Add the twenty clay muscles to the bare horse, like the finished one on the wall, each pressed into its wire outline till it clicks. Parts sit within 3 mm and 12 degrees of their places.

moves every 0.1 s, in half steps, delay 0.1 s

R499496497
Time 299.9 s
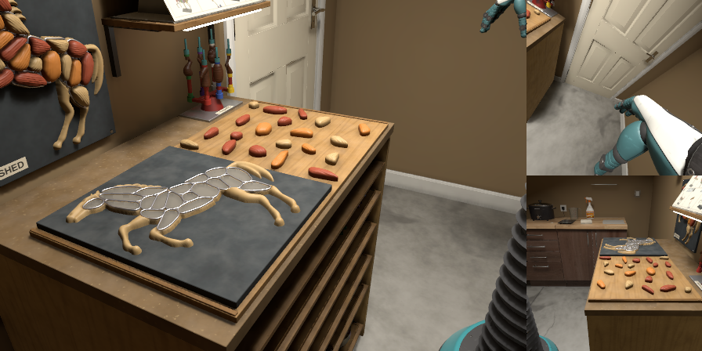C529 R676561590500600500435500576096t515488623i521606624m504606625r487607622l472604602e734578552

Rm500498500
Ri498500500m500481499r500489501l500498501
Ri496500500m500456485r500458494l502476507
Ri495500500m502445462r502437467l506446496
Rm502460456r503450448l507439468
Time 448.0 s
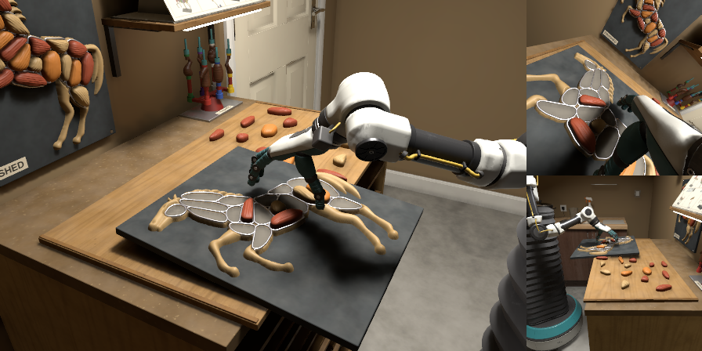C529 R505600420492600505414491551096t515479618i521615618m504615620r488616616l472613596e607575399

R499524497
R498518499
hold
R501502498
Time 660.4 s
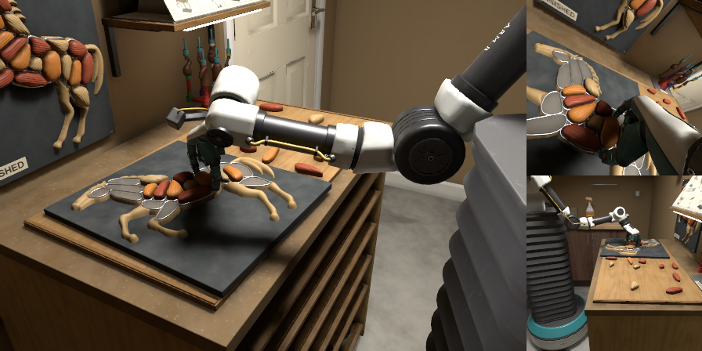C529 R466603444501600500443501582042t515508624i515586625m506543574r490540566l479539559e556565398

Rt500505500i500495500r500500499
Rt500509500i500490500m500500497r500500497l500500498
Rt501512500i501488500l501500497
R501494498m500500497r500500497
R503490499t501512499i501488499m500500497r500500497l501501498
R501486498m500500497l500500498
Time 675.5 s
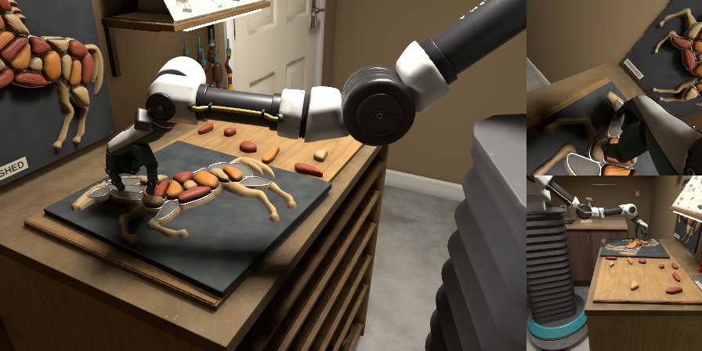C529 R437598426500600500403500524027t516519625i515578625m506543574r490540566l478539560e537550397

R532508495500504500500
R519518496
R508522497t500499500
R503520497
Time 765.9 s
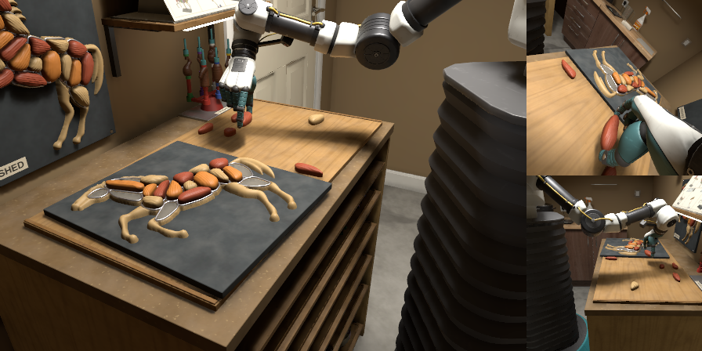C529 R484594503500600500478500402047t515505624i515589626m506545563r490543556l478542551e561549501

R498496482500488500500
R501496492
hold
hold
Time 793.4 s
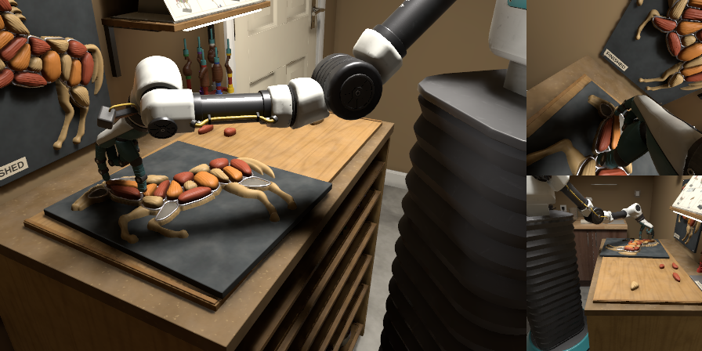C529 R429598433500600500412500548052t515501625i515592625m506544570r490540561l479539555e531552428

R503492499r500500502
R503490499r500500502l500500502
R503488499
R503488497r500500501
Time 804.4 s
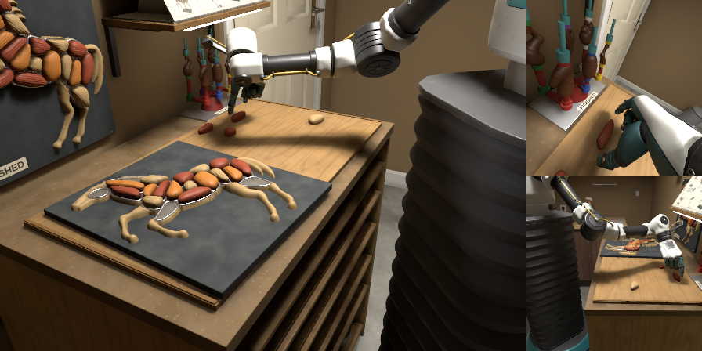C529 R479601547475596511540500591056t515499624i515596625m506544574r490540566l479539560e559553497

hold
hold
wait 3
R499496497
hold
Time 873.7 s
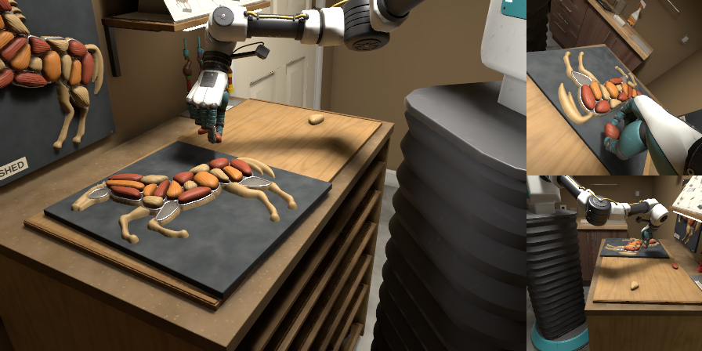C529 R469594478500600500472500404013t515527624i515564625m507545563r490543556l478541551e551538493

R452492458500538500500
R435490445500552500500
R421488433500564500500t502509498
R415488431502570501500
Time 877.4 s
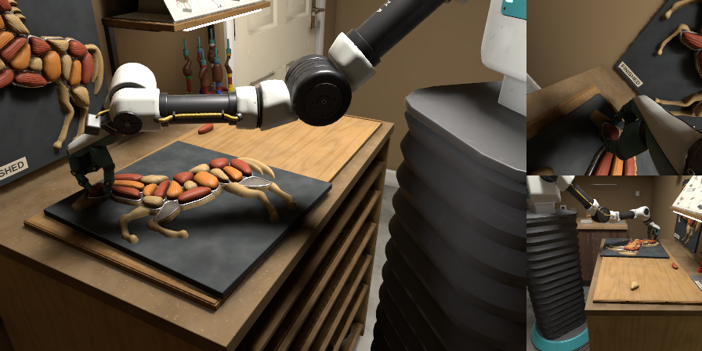C529 R415602435500600500403500525015t515525625i515564624m507545563r490543556l478541551e518553425

Rt500498500i500505501
Ri500506501
Rt500497500i500507501
Ri499507501
R503492499i499508501
R501480498t499497500i499508502
R500470500i499508502
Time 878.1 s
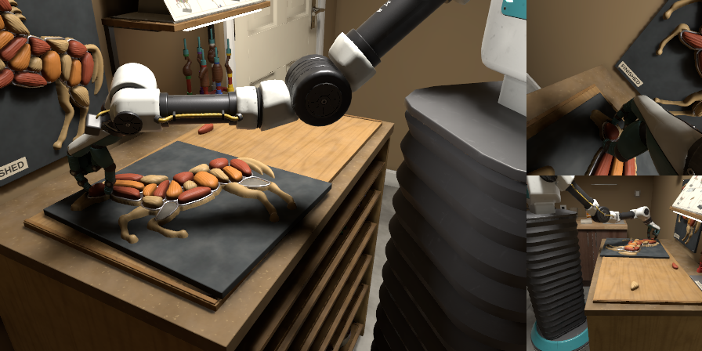C529 R415602435500600500403500526018t516523624i516566624m507545563r490543556l478541551e518553425

R500468500t500499500i500501500m500499502r500499502l500499502
R503476499t500501500i500497499m500499506r500498504
Rr500496505l500498505
Rt500502500i500499500m500500506r500499506l500499503
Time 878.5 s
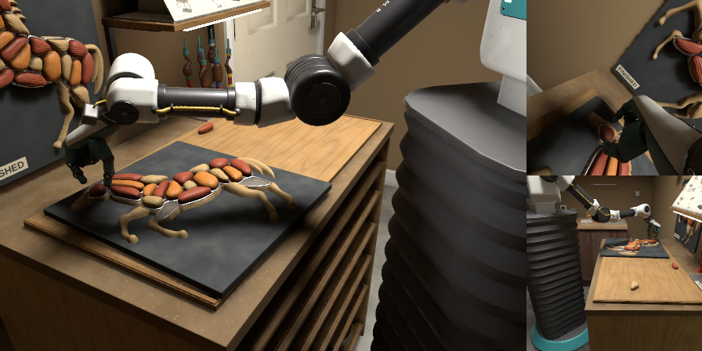C529 R414598435500600500403500526022t515521624i515572625m507544565r490542558l478541553e518552425

Rm500500505
Rm500500502r500501503l501500502
Rm500500502r500500502
R493496502m500500502r500500502
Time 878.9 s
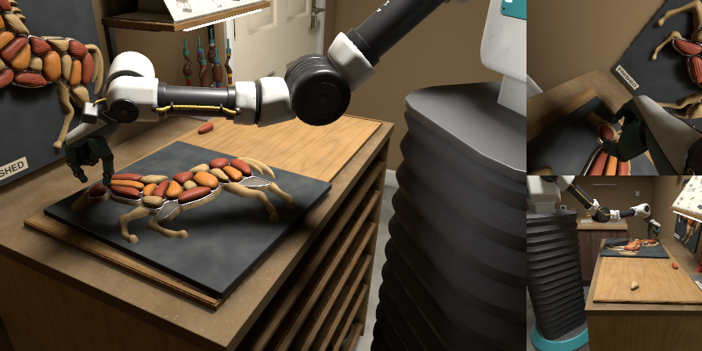C529 R414598435500600500403500525020t515522624i515571625m507544572r490541564l478539556e518552425

R481496505l500500502
R473494509r500499501
R475496510
R485498505
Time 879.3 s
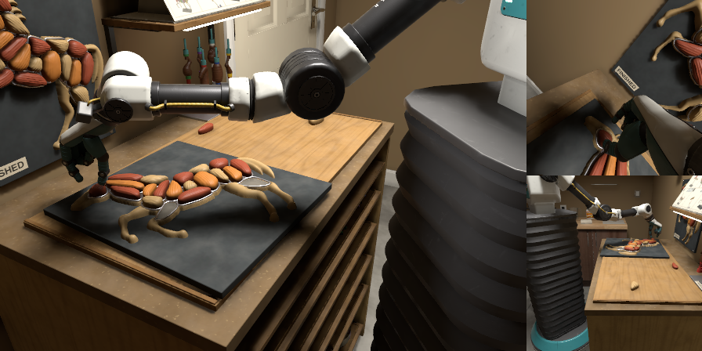C529 R411598436500600500403500525020t515522624i515571625m507544574r490541566l479539559e515549425

R495504502
R501510498
R503516499
R505524498
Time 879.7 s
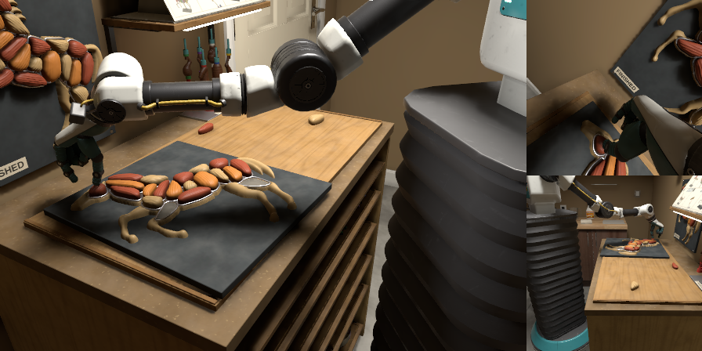C529 R409599437500600500403500525021t515522624i515571625m507544574r490540566l479539559e512546425

R505532498500498500500t500501500
R505532498
R506528500
R506512500t501502501
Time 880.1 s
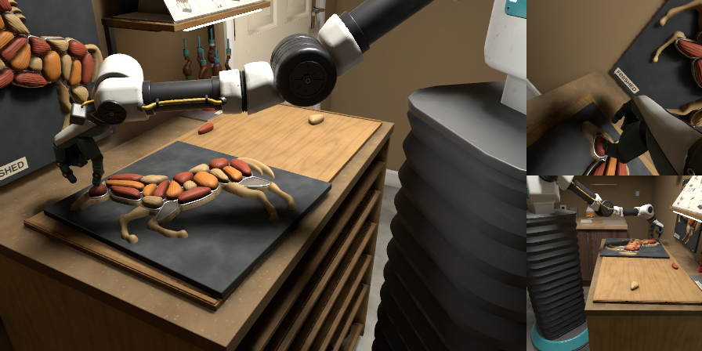C529 R408599437499600500403499525022t514521624i515571625m507544574r490540566l479539559e511544425

R506500500t501502501
R505512498
R505528498t500502500
R508532497
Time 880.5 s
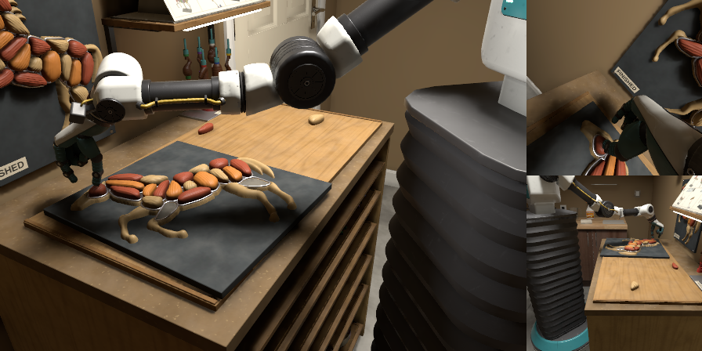C529 R408599437500600500403500525022t515521625i515571625m507544574r490540566l479539559e512545426

R510534497
Rt501504500
R506532500
R506520500
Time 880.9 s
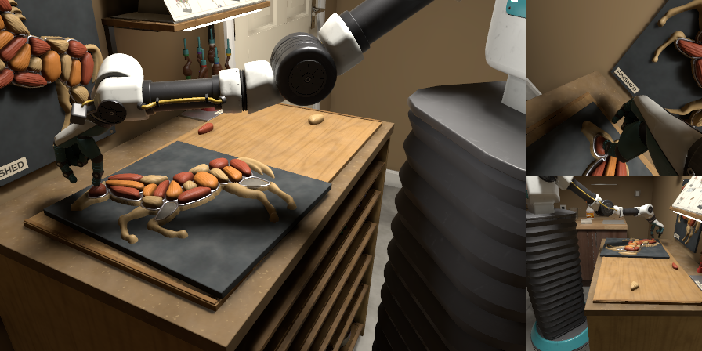C529 R408599437500600500403500525021t514522624i515571625m507544574r490540566l479539559e511544425

R507506498t501504500
R505496498
R506486496
R516486493
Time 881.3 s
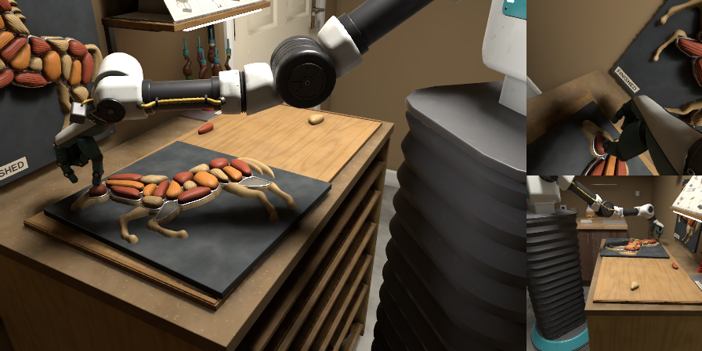C529 R409599437501600499403501525020t516523625i515571625m507544574r490540566l479539559e512545426

R528490489501498503500t500499500
R535498488501496503500
R532502489499494502500t499498500
R522512493500496500500
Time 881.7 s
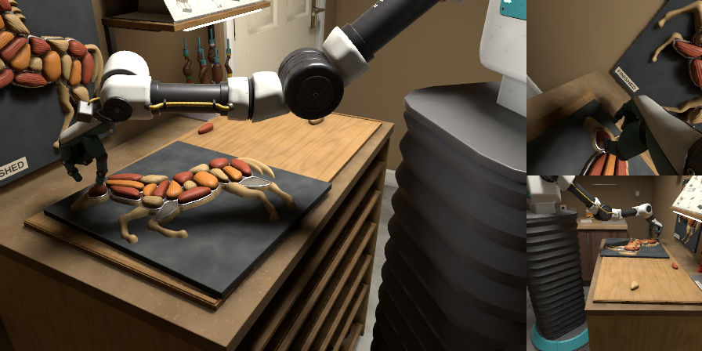C529 R412598436500600500403500524019t516524624i515571625m507544574r490540566l479539559e516551426

R512518496
R503520497t500499500
R501514498
R503506499
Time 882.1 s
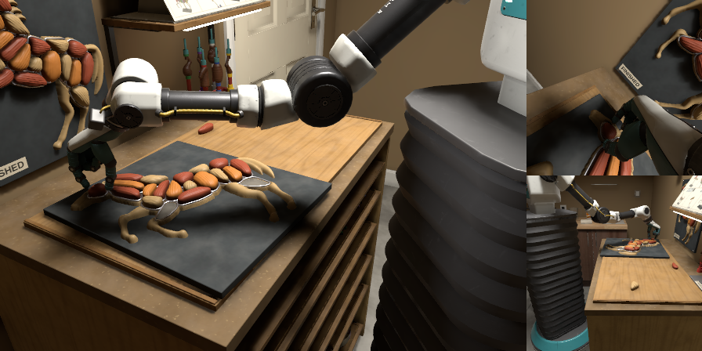C529 R415601435500600500402500522019t515523624i515571625m507544574r490540566l479539559e519553426

hold
hold
Rt499504500i500496500
hold
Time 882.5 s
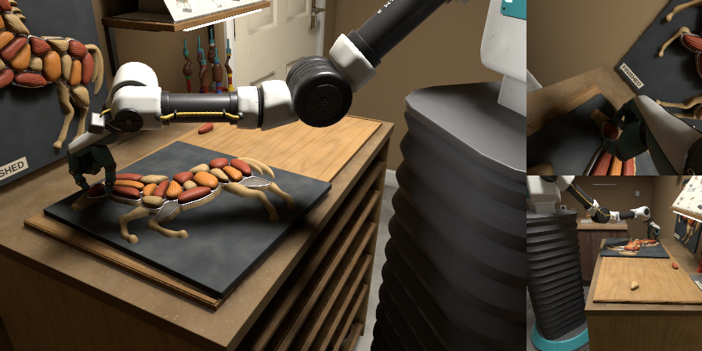C529 R415602435500600500402500522018t516524624i515571625m507544574r490540566l479539559e519553426

Rt499504500i500495500
R503498499t500503500i500495500
Rt500499500i500496500
Rt500503499i500495499
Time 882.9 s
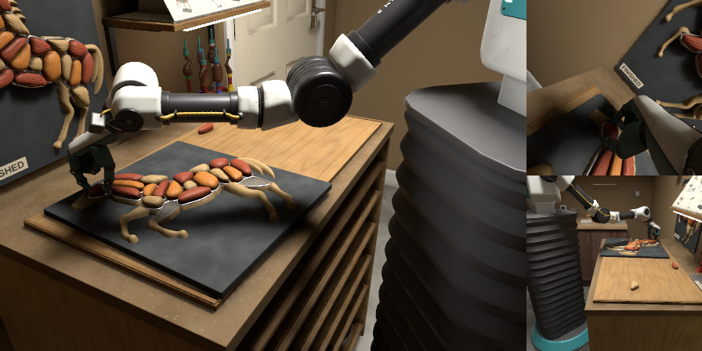C529 R415602435500600500402500522014t515528624i515569626m507544574r490540566l479539559e519553426

Rt500508498i501491497m500500497r500500497l500500497
Rt501510498i502489497l501500497
Rm500500497r500500497
Rt501507499i501494499m500500497r500500497l501501498
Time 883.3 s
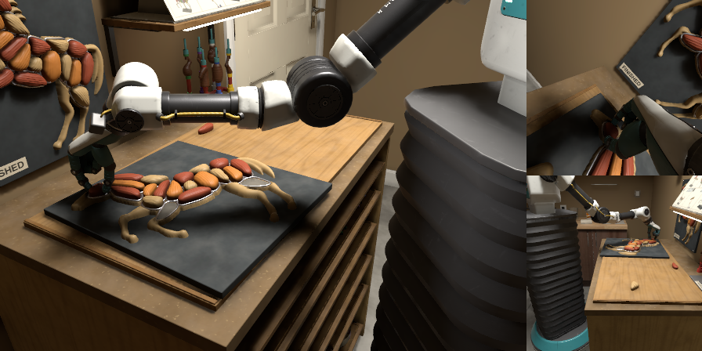C529 R415602435500600500402500522011t515529624i516566625m507544571r490540563l479539557e519553426

Rm500500497r500500497l500500498
R501494498m500500497l500500498
R501490498m500500497r500501498l500501498
R501484498
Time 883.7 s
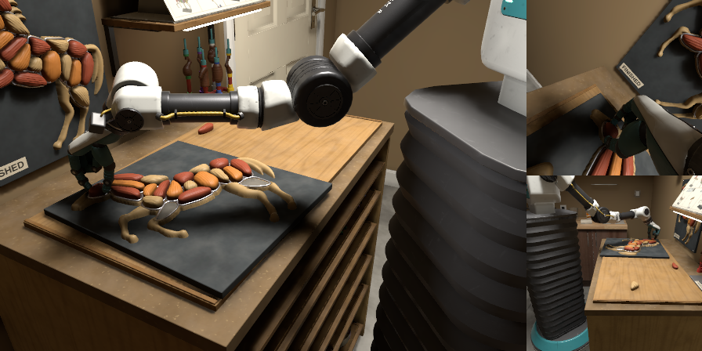C529 R415602435500600500402500522011t515529624i516566625m507544567r491540560l479540554e519553426

R503470499
R503454499r499501499
R503454497
hold
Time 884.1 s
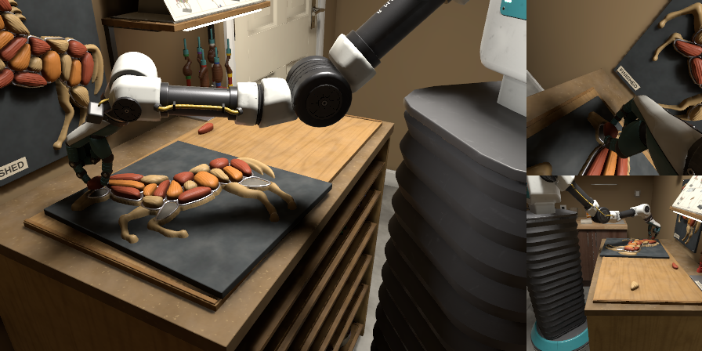C529 R415597435500600500402500522010t515529624i516566625m507544566r490541559l479541553e519553426

hold
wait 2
R501500498
R501504496
R501506496
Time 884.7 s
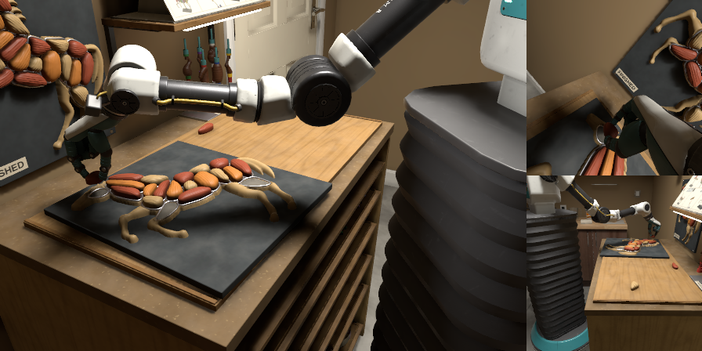C529 R415595435500600500402500522010t515529624i516566625m507544566r490541559l479541553e519553426

hold
R503500499
hold
hold
R504506501
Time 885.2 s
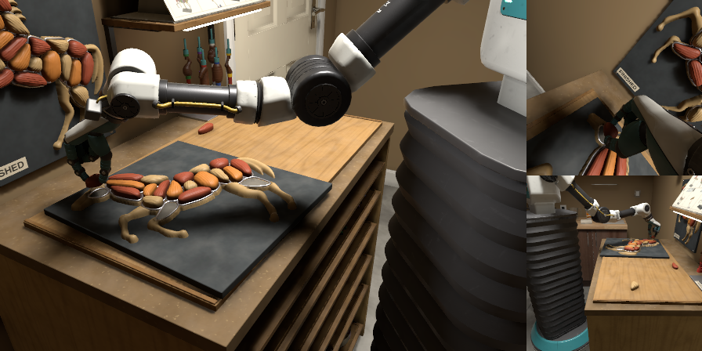C529 R415597435500600500402500522010t515529624i516566625m507544566r490541559l479541553e519553426

R505514504
R505522504
R502522501
R503518499
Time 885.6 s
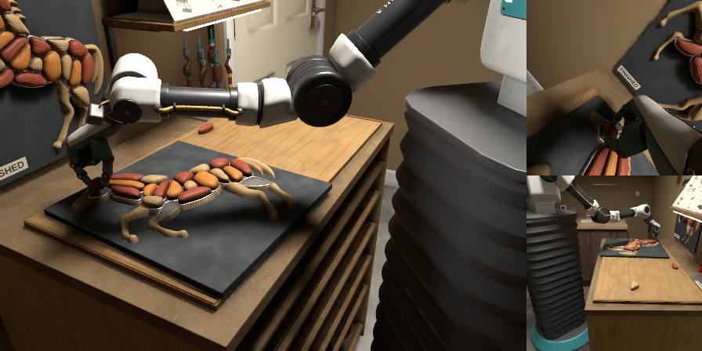C529 R415599435500600500402500522010t515529624i516566625m507544566r490541559l479541553e519553426

R501510498t502507498i500494499
R503504499
hold
R503502499
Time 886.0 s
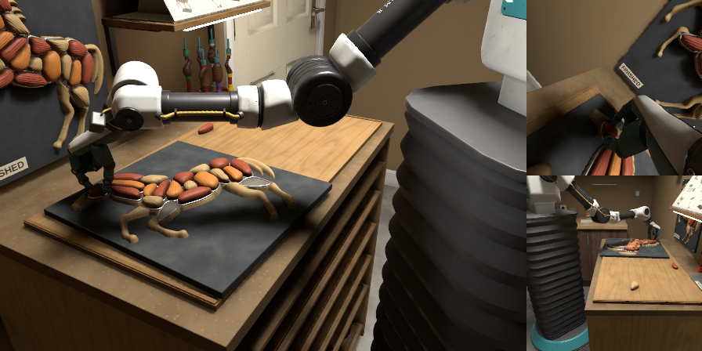C529 R415602435500600500402500522010t516529624i515565625m507544566r490541559l479541553e519553426

hold
hold
R503500499t500504499i500498499
R503498499t500501500i500501500
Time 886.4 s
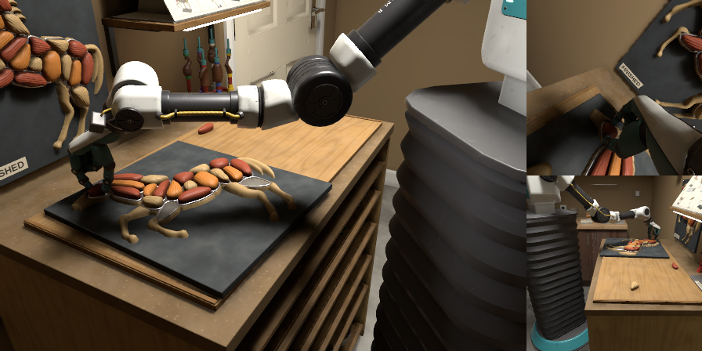C529 R415602435499600500402499522010t517529624i515565625m507544566r490541559l479541553e519553426

Rt500498500i500502500
Rt500496500i500504500
Rt500496500i500504500
R503494499
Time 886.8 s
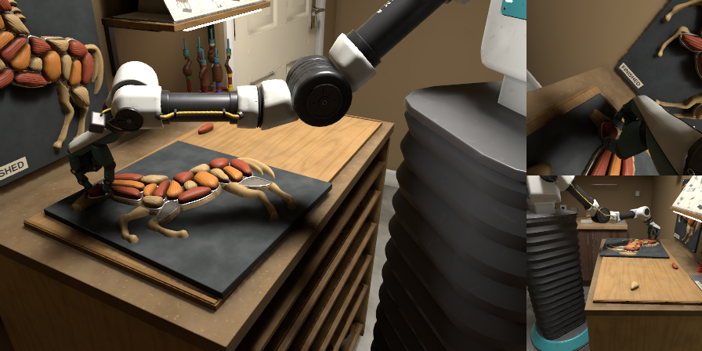C529 R415602435500600500402500522014t516527624i515567625m507544566r490541559l479541553e519553426

R503486497
R503478497
R503472497t500499500m500500503r500500502l500500502
R503474499t499499500m500500506r500500503
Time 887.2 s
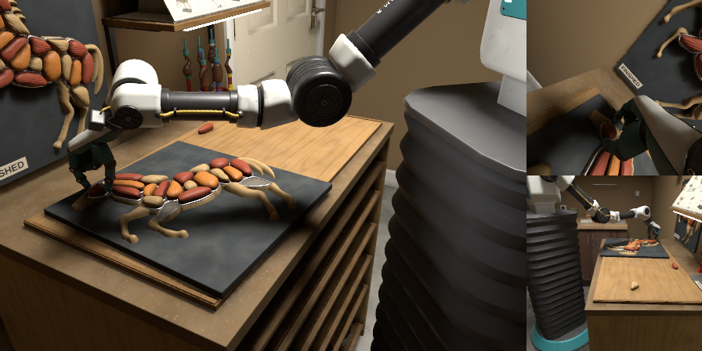C529 R415601435500600500402500522018t516524624i515570625m507544566r490541559l479541553e519553426

Ri500501500r500500504
R503490499t499499500m499500505r500501503l501498503
Rm499500502r500500502l501498503
Rm500500502r500500502l500498503
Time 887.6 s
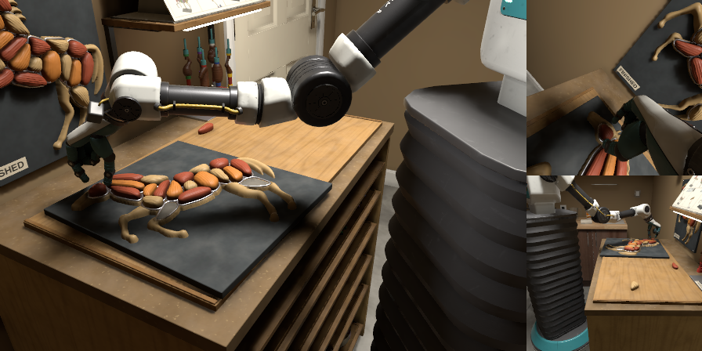C529 R415598435500600500402500522019t516523624i515571625m507544572r490541563l479540556e519553426

Rl500500502
R496496500m500500501r500500502
R484496502r500499501
R474496505r500499501l500500501
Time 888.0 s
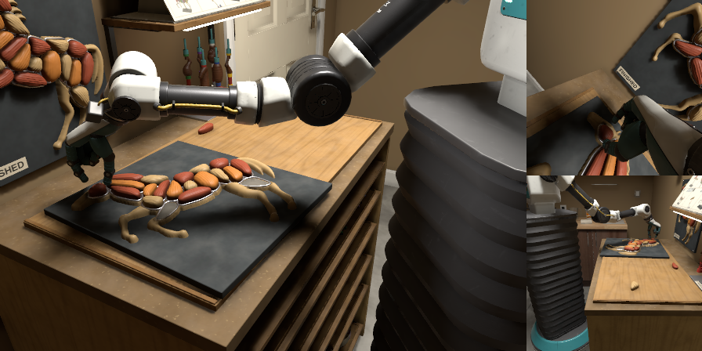C529 R414598435500600500402500522019t515523624i515571625m506543574r490541565l479539559e519553426

R472496506
R479498505
R489500502
R498506499
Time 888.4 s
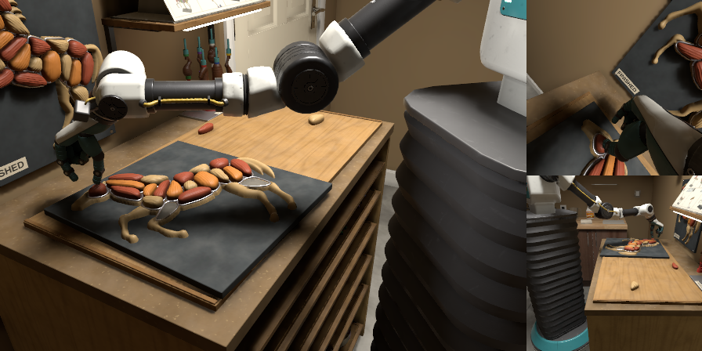C529 R409598437500600500402500522019t515523624i515571625m506543574r490540566l478539560e513547426

R503512499
R504518500
R504528500
R504532500
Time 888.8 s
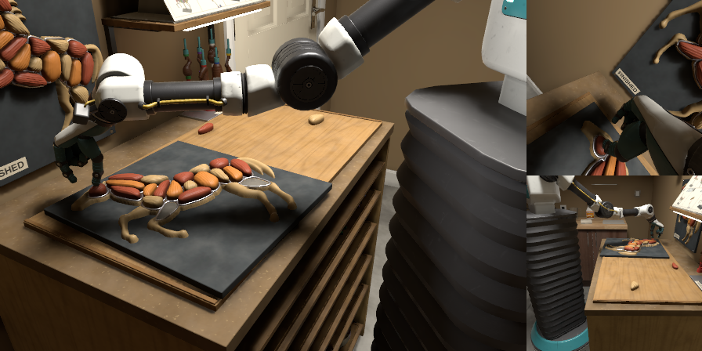C529 R409599437499600500402499522020t515522624i515571625m506543574r490540566l478539560e512546426

hold
R506522500t500502500
R506502500t500503500
R508494501t500503501
